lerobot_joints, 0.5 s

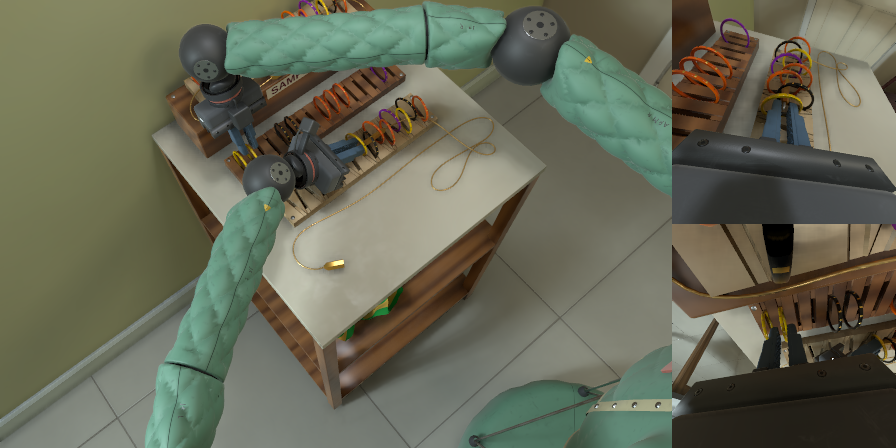R joints 96 1 -95 53 109 -97 56, 906 160 66, -25 2 -97, -6 -100 0, 11. L joints 81 44 -89 101 -43 40 -64, 780 6 35, -5 -90 -42, -100 6 0, 10. Torso joints 482. Camera 337 422 1017, 32 -26 -91, -67 -74 -2
{"right_j1.pos": 95.6, "right_j2.pos": 1.1, "right_j3.pos": -95.3, "right_j4.pos": 53.3, "right_j5.pos": 109.3, "right_j6.pos": -97.0, "right_j7.pos": 55.7, "right_grip.pos": 10, "left_j1.pos": 81.5, "left_j2.pos": 43.9, "left_j3.pos": -89.2, "left_j4.pos": 101.1, "left_j5.pos": -42.8, "left_j6.pos": 40.3, "left_j7.pos": -64.5, "left_grip.pos": 9, "t1.pos": 482.5}

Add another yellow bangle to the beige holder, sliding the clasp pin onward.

{"right_j1.pos": 95.3, "right_j2.pos": 1.1, "right_j3.pos": -95.3, "right_j4.pos": 53.3, "right_j5.pos": 109.1, "right_j6.pos": -96.8, "right_j7.pos": 55.7, "right_grip.pos": 10, "left_j1.pos": 81.5, "left_j2.pos": 43.3, "left_j3.pos": -89.3, "left_j4.pos": 101.1, "left_j5.pos": -43.2, "left_j6.pos": 39.6, "left_j7.pos": -63.9, "left_grip.pos": 9, "t1.pos": 482.5}
